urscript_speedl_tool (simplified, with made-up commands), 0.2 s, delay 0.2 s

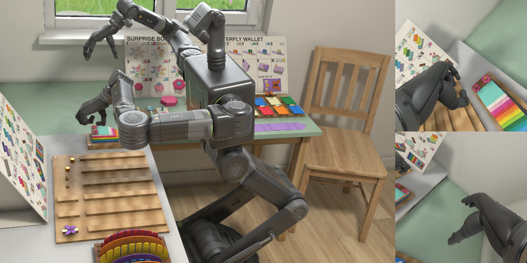R -309 806 1929, 0 100 0, -94 0 -33, 96, tips 15 -12 123, 21 106 124, 4 106 125, -13 107 122, -28 104 102. L -298 968 1641, 0 100 0, 100 0 7, 17, tips 17 -24 107, 17 -69 107, 6 -44 74, -10 -40 66, -21 -39 60. Base. Camera 1060, 5 50 86, 99 -10 0

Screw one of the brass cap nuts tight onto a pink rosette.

right: speedl(in_tool([0.000, 0.002, 0.000, 0.00, 0.00, 0.00]), a=5)
right: rq_move(0)
right: set_thumb([0.000, 0.000, 0.000])
right: set_index([0.000, 0.000, 0.000])
right: set_middle([0.000, 0.000, 0.000])
right: set_ring([0.000, 0.000, 0.000])
right: set_little([0.000, 0.000, 0.000])
left: speedl(in_tool([-0.054, -0.021, -0.006, 0.01, 0.03, 0.18]), a=5)
left: rq_move(210)
left: set_thumb([0.000, 0.000, 0.000])
left: set_index([0.000, 0.000, 0.000])
left: set_middle([0.000, 0.000, 0.000])
left: set_ring([0.000, 0.000, 0.000])
left: set_little([0.000, 0.000, 0.000])
set_base([0.000, 0.000, 0.00])
